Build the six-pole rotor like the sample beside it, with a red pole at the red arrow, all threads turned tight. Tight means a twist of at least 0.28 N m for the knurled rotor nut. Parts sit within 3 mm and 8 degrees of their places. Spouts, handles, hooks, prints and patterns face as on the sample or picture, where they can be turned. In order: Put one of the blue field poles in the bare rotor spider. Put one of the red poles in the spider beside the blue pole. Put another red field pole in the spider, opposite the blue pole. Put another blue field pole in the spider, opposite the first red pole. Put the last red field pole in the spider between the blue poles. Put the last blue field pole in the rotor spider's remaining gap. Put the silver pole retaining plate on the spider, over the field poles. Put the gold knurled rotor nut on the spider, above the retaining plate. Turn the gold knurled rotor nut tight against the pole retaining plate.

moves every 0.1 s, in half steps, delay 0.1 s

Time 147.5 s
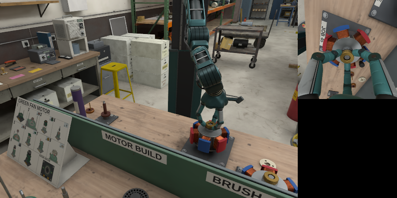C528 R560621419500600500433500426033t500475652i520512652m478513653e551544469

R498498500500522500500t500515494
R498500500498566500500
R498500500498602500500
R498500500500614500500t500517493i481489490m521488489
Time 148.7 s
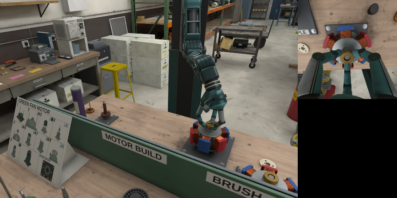C528 R560621419500600500462500592034t500475653i521512653m477513653e553565500

R502502500500428500500t500498499i501501499m499501499
R500502498502394502500t500498499i501501499m498501499
R500500498500386502500t500495500i505503500m496502500
R500500498500386500500t500496500i505503500
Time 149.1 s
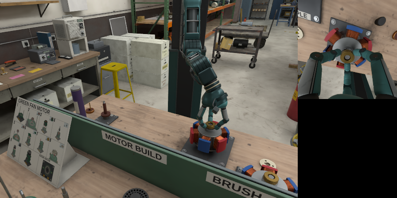C528 R560621419499600500421499561039t500472652i523513652m475514652e551564497

R500500500500386500500i503502500m498501500
R498498498502386500500
R498500498502386500500t500502500i497498500m503498500
R500500498502386500500t500504500i496498500m504497500
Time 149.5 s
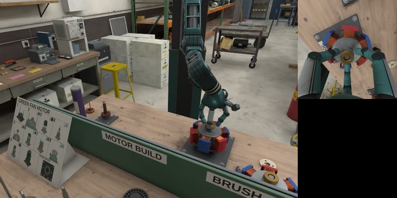C528 R560621418499600500402499480046t500469652i527516652m473516652e549556482

R502498500502400498500i496498500
R502498500500480498500t500504500i496498500m505497500
R500500500500568500500t500504500i496498500m505497500
R498500502500608500500t500501500i496498500m501500499
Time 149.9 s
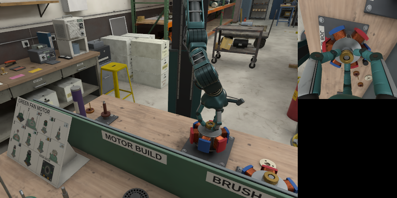C528 R560621418500600500417500445037t500473652i522513652m477513653e550547472

R500500502498616500500t500499500i496498500m500500499
R502502500498616500500t500501500i499499500m503498499
R502502500500616500500t500510497i490494495m513493495
R502500502500616500500t500517494i481489490m521488490
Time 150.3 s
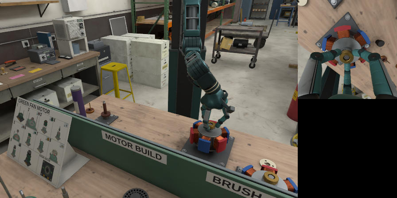C528 R560621418499600501404499527035t500473653i520512653m477513653e549559487

R504500501498616500500t500514494i483490491m519489491
R504500501496612499500t500504499i495497498m506497498
R504498499496602499500t500498500i501501500m498501500
R504498499498534500500t500497500i502501500m498501500
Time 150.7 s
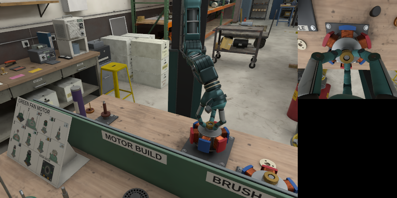C528 R560621419500600501456499590033t500474653i520512652m478513653e552565499

R502500498498452502500t500497500i502501500m497502500
R500500498500404502500t500497500i502501500m497502500
R499500496500390500500t500496500i503502500m496502500
R499500496500386498500t500498500
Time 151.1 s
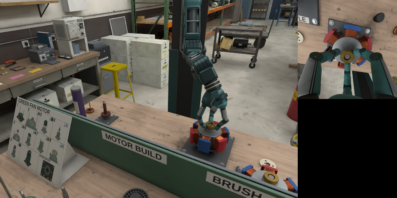C528 R560621419499600501426499568041t500470652i524514653m475515653e552564498

R500500498500386498500i504502500
R500498498500386500500
R500498498500384500500i499499500m501500500
R500500498500384500500t500505500i495497500m505497500
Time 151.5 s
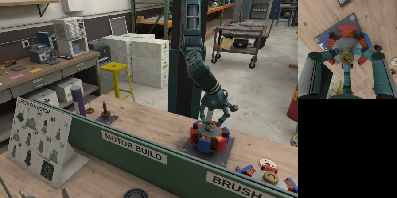C528 R560621419499600500401499488047t500469652i527516653m473516653e549557484

R500500500500386500500
R500498500502418498500t500505500i495497500m505497500
R502498500502464498500i495497500m505497500
R500498500500492500500t500499500i495497500m501500500
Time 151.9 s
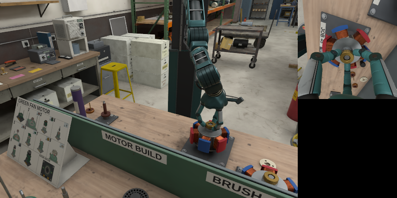C528 R560621418500600500432500427036t500473653i522513653m477513653e550545470

Rt500502499i498499499m503498499
Rt500510496i489494494m512493494
R500502500500530502500t500515494i483490490m518489491
R500500500500576502500t500516493i479488488m521488489
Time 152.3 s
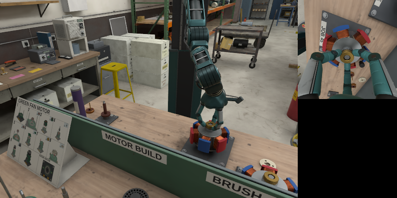C528 R560621418500600500431500428033t500475652i520512653m478513653e551545469

R498498500500606500500t500516493i479488488m522487488
R500498500498614498500t500518492i476487486m524486486
R500498500498616500500t500521491i474485484m527485484
R500498500498614500500t500523490i471484482m529483482
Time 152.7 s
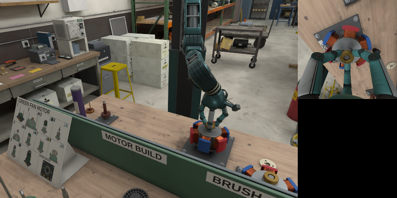C528 R560621419500600500400500498032t500475652i520511652m479512652e549555481

R502498500500614500500t500523489
R502498500500614500500t500521490i473485483m528484483
R502498500498612500500t500510496i486492494m514492494
R502498500498608500500t500499500i499500500m500500501
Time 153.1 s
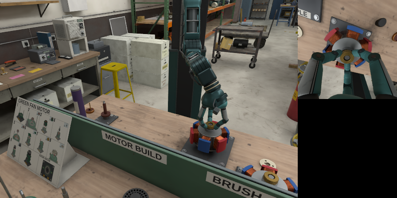C528 R560621419500600501433499575031t500476652i520511652m479512652e551563496

R502498498498564500500t500499500i501500500m499500500
R502498498500482502500t500499500i501501500m499501500
R502500500502418502500t500498500i501500499m499501499
R500502498500392500500t500497500i501501499m498501499
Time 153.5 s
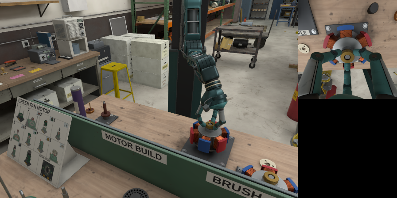C528 R560621419500600500449499586037t500474652i523513653m477513653e553565500

R498500498500386500500t500494500i505503499m496502500
R498500500500386500500t500496500i506503499
R500500500500386500500i504502500
R500500498500384500500
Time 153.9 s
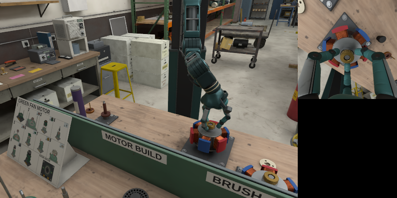C528 R560621419499600500402499518046t500468652i527516652m474515653e549560490

R500500498502384500500t500503501i497498501m504498500
R500500498502386500500t500504500m505497499
R500498500502416500500t500505500i496498500m505497500
R500498500500502500500t500506500i495497500m505497500
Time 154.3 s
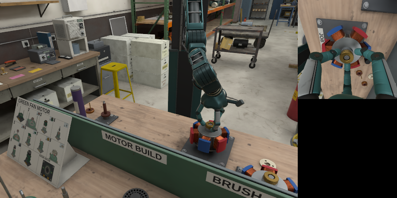C528 R560621418500600500421499439040t500471653i526515653m477514652e550549473

R500500500500578500500i495497500m501500500
R500500502500610500500t500500499i495497500
R500500500498616500500t500499499i495497499m500500499
R500500500498616498500t500504499i497498499m504498499
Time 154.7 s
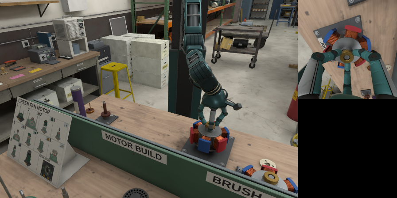C528 R560621418499600500401499488036t500473653i521512653m477513653e549554479

R502500500498616498500t500514496i486492493m516491493
R502500502498616500500t500522491i476486486m526485486
R502500502498614500500t500515494i482490491m519489491
R502500500498610500500t500502499i496498499m504498499
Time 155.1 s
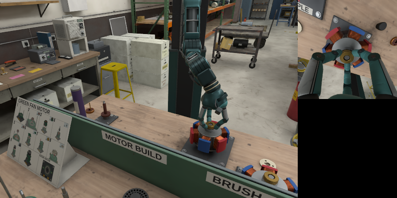C528 R560621419500600501427499568032t500475652i519511652m478513652e551563495

R504498499498592500500t500497500i502501500m498501500
R504500499498518502500t500497500i502501500m497501500
R502500498500440502500t500497500i502501500m497502500
R500500498500400500500t500497500i501501500m497502500
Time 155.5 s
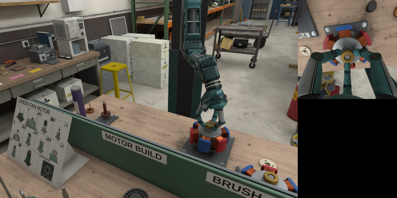C528 R560621419500600500455499590038t500472653i523513653m476514653e553565501

R498500498500386500500t500495500i506503500m496502500
R498500498500386500500t500497500i506504499
R498500498500386500500i504502499m499501500
R500500498500384500500
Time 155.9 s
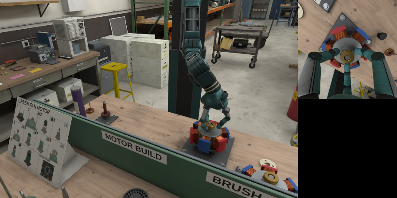C528 R560621419499600500404499527048t500468653i528516653m472516653e550561491

R500500498500384498500t500502500i499499500m502499500
R500498500502386500500t500505500i496498500m505497500
R500498500502390500500t500505500
R502498500502426500500t500505500i496498500m505497500
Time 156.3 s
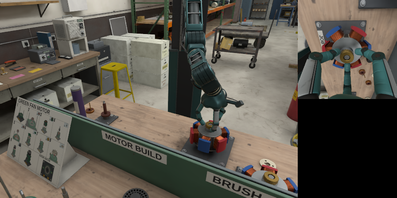C528 R560621419499600500417499444042t500471653i526515652m475515653e549550475

R502498500500470500500t500501500i496498500m505497500
R500500502500494500500i496498500m501499499
Ri496498500
Ri496498500
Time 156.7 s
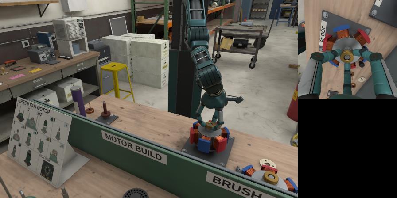C528 R560621419500600500433500426036t500473653i522513652m477513653e551545469

R500500498500504500500t500507498i493496497m509495497
R500502498500540500500t500512495i487492493m516491493
R500502500500586500500t500514495i485491492m518489492
R500500500498610500500t500516494i483490491m521488490
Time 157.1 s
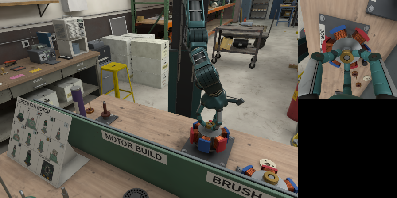C528 R560621418499600500419500442033t500475652i520511652m478513652e550546471

R500500500498614500500t500518492i480489489m524486487
R500500500498614500500t500520491i477487487m526485485
R500500500500614500500t500522490i475486485m528484483
R502500500498614500500t500523489i474485484m530483482
